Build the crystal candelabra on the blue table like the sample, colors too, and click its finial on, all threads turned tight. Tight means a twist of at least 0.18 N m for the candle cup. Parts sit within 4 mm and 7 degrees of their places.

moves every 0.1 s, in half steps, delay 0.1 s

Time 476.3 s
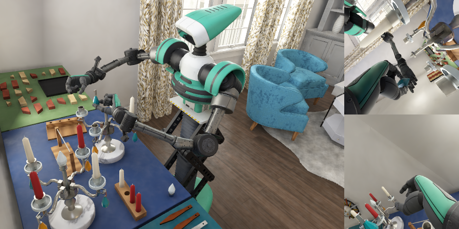C532 R402631493523521405407476472014t515526624i515568626m506543574r490540566l478539559e450630621 L430636480403500526474500403009t515470624i516436625m506456563r490457556l478459551e549657445

R488508557492524516500
R493504561492524516500
R504510573493530521500
R512514585493538525500
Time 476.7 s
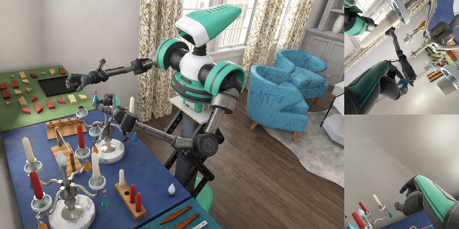C532 R398632504505519402408464488014t515526624i515568626m506543574r490540566l478539559e462647623 L430636480403500526474500403009t515470624i516436625m506456563r490457556l478459551e549657445

R521520592494544528500
R524520587495544526500
R522518569496530518500
R516516550499516508500
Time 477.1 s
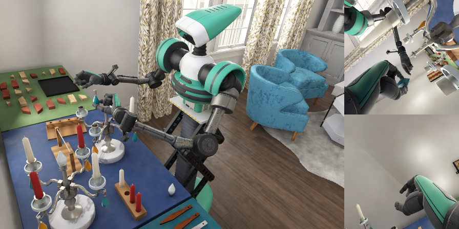C532 R399636522475514404416448514014t515526624i515568626m506543574r490540566l478539559e489668620 L430636480403500526474500403009t515470624i516436625m506456563r490457556l478459551e549657445

R510508527499504504500
hold
hold
hold
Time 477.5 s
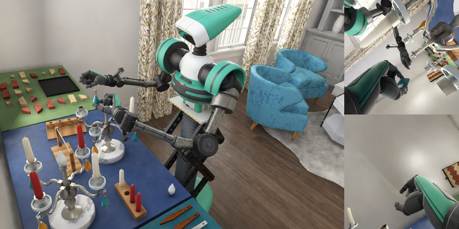C532 R401638529468512406419444520014t515526624i515568626m506543574r490540566l478539559e498670620 L430636480403500526474500403009t515470624i516436625m506456563r490457556l478459551e549657445

hold
hold
L506482502501494503500
L515462501505488504500
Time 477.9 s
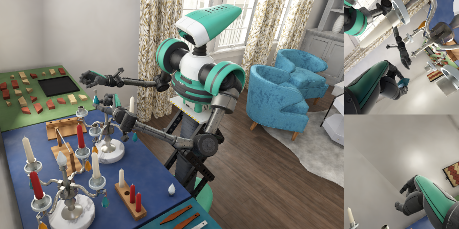C532 R401638528468512406419445520014t515526624i515568626m506543574r490540566l478539559e498670620 L430636480403500526474500403009t515470624i516436625m506456563r490457556l478459551e549657445

L531442496508476507500
L548432491510466508500e568496471
L569430484509458505500e589476451
L581434480506456502500e600450438
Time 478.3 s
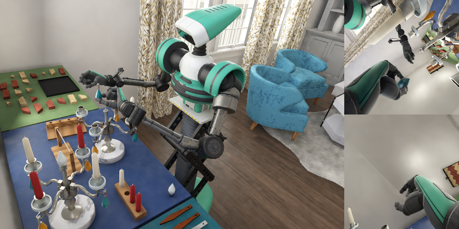C532 R401638528468512406419445520014t515526624i515568626m506543574r490540566l478539559e498670620 L435626478401496511489504401009t515470624i516436625m506456563r490457556l478459551e557658442

L583446482501458498500e594442444
L579452487498464495500e570472476
L571464491496468492500e547510506
L562472492494468492500
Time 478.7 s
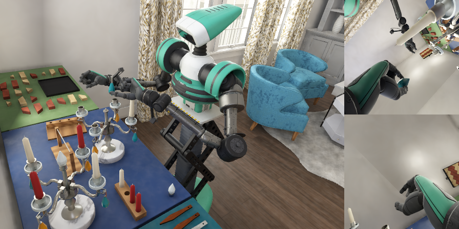C532 R401638528468512406419445520014t515526624i515568626m506543574r490540566l478539559e498670620 L451615474402496483517505402009t515470624i516436625m506456563r490457556l478459551e575649433

L546480491496474494500
L524490493497484497500
hold
hold
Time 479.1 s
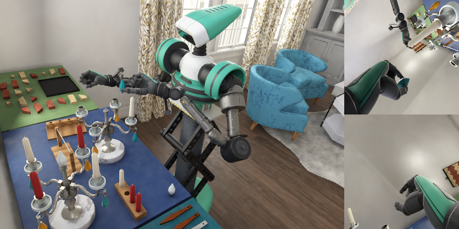C532 R401638529468512406419445520014t515526624i515568626m506543574r490540566l478539559e498670620 L461611472406500467533501406009t515470624i516436625m506456563r490457556l478459551e579653436

hold
L500500500
hold
B500499499
B499495497
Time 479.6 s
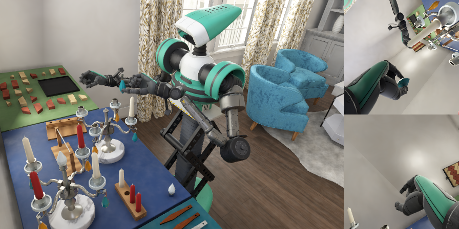C532 R401638528468512406419445520014t515526624i515568626m506543574r490540566l478539559e498670620 L461611472406500466534501406009t515470624i516436625m506456563r490457556l478459551e579653436

B498489494
B497482491
B496475488
B495469485
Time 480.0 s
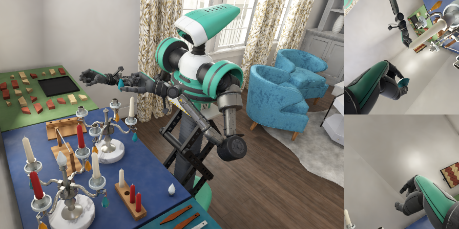C532 R399638535466512407420444522014t515526624i515568626m506543574r490540566l478539559e497670624 L458611477405500468532501405009t515470624i516436625m506456563r490457556l478459551e575653439

B494464482
B493459479
B491455477
B490451475
